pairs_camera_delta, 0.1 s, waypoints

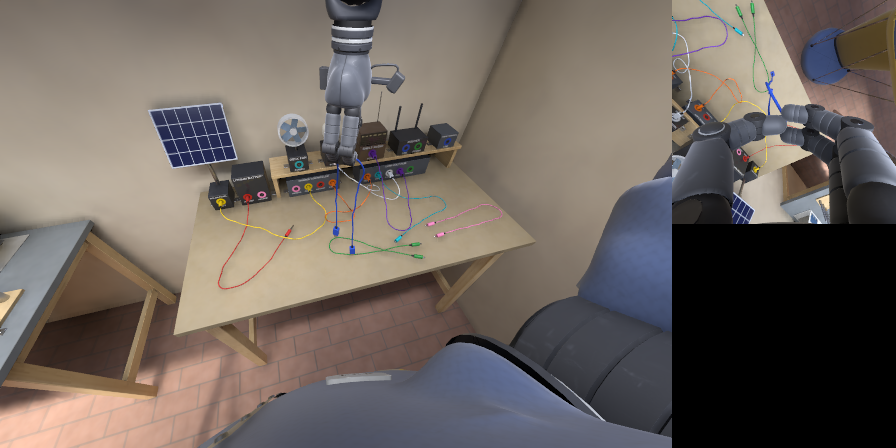R 20 -138 464, -2 69 73, -29 69 -66, 0, tips 0 -8 157, 15 6 159, -15 6 160. Base. Head -15 49. Camera 1557, 0 -65 -76

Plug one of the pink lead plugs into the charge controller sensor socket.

position x=+1 y=-1 z=+0 rotation rx=+0.0 ry=+0.2 rz=-0.2 thumb thumb_x=+0 thumb_y=+4 thumb_z=-3 index index_x=+0 index_y=-3 index_z=-2 middle middle_x=+0 middle_y=-3 middle_z=-2 | base forward=+0 left=+0 turn_left=+0.0 | head pan=+0.5 tilt=+0.0
